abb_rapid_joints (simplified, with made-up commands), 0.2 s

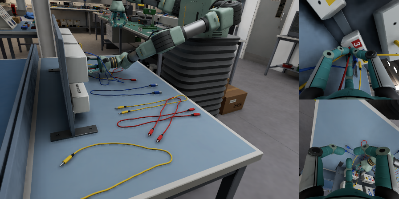R joints 104 52 -90 108 -120 121 108, 460 -271 230, 0 0 -100, 3 100 0, 26, tips 0 -21 132, 18 10 132, -19 11 133. L joints 71 0 -115 65 10 -83 -36, 719 -37 60, 99 -3 -11, 11 0 99, 4, tips 0 9 145, 7 -4 145, -12 -7 144. Torso joints 399. Base. Camera 827 953 384, -41 -79 -46, -90 43 8
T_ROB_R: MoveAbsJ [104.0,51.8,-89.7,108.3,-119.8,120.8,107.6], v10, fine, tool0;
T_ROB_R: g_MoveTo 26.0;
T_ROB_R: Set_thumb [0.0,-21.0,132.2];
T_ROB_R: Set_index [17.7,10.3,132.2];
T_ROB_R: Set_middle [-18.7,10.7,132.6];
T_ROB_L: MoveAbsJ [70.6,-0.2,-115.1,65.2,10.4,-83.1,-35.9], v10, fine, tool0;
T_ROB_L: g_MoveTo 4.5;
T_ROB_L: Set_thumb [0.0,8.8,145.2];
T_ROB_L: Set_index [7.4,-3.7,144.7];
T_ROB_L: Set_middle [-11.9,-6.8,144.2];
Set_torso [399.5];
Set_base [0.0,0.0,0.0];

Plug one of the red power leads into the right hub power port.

T_ROB_R: MoveAbsJ [103.9,51.8,-89.7,108.2,-119.8,120.7,107.5], v10, fine, tool0;
T_ROB_R: g_MoveTo 26.2;
T_ROB_R: Set_thumb [0.0,-21.3,131.6];
T_ROB_R: Set_index [18.0,10.3,132.4];
T_ROB_R: Set_middle [-18.7,10.3,132.5];
T_ROB_L: MoveAbsJ [70.7,-0.6,-115.3,63.6,10.2,-82.0,-35.9], v40, fine, tool0;
T_ROB_L: g_MoveTo 0.0;
T_ROB_L: Set_thumb [0.0,-2.7,138.4];
T_ROB_L: Set_index [-7.4,4.3,135.0];
T_ROB_L: Set_middle [2.1,1.3,136.2];
Set_base [0.1,-0.1,0.0];
